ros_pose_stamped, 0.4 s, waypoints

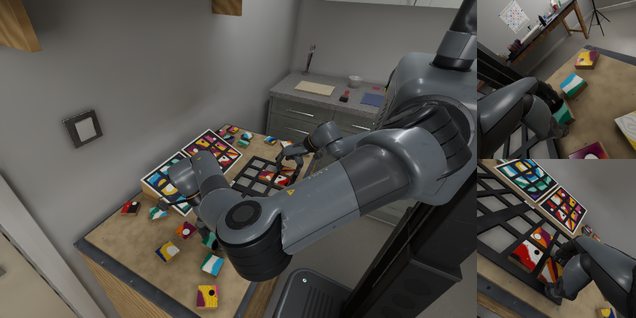R 352 -130 44, 1 0 -100, 100 1 1, 45, tips 17 16 123, 26 78 124, 6 78 125, -14 43 56. L 437 289 33, 0 -1 -100, 100 -7 1, 47, tips 17 -15 124, 26 -78 125, 6 -79 125, -13 -40 66. Base. Camera 186 631 645, 37 -71 -60, -88 -48 3
right_pose: {position: {x: 0.3523, y: -0.1299, z: 0.0435}, orientation: {x: 0.702, y: 0.712, z: 0.002, w: 0.005}}
right_gripper: {position: 0.0453}
right_thumb: {thumb_x: 0.0167, thumb_y: 0.0160, thumb_z: 0.1234}
right_index: {index_x: 0.0264, index_y: 0.0779, index_z: 0.1241}
right_middle: {middle_x: 0.0056, middle_y: 0.0775, middle_z: 0.1247}
right_ring: {ring_x: -0.0136, ring_y: 0.0430, ring_z: 0.0563}
left_pose: {position: {x: 0.4374, y: 0.2889, z: 0.0325}, orientation: {x: 0.730, y: 0.683, z: -0.002, w: 0.006}}
left_gripper: {position: 0.0472}
left_thumb: {thumb_x: 0.0170, thumb_y: -0.0148, thumb_z: 0.1238}
left_index: {index_x: 0.0264, index_y: -0.0784, index_z: 0.1247}
left_middle: {middle_x: 0.0056, middle_y: -0.0786, middle_z: 0.1247}
left_ring: {ring_x: -0.0131, ring_y: -0.0401, ring_z: 0.0662}
base: {forward: 0.0000, left: 0.0000, turn_left: 0.000}

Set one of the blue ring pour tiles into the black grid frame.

right_pose: {position: {x: 0.3526, y: -0.1298, z: 0.0436}, orientation: {x: 0.702, y: 0.712, z: 0.002, w: 0.004}}
right_gripper: {position: 0.0315}
right_thumb: {thumb_x: 0.0167, thumb_y: 0.0169, thumb_z: 0.1234}
right_middle: {middle_x: 0.0056, middle_y: 0.0771, middle_z: 0.1247}
right_ring: {ring_x: -0.0134, ring_y: 0.0431, ring_z: 0.0563}
left_pose: {position: {x: 0.4377, y: 0.2880, z: 0.0363}, orientation: {x: 0.730, y: 0.683, z: -0.003, w: 0.006}}
left_gripper: {position: 0.0303}
left_thumb: {thumb_x: 0.0180, thumb_y: -0.0289, thumb_z: 0.1218}
left_index: {index_x: 0.0254, index_y: -0.0707, index_z: 0.1238}
left_middle: {middle_x: 0.0056, middle_y: -0.0716, middle_z: 0.1227}
left_ring: {ring_x: -0.0131, ring_y: -0.0402, ring_z: 0.0621}
base: {forward: 0.0001, left: 0.0000, turn_left: 0.000}
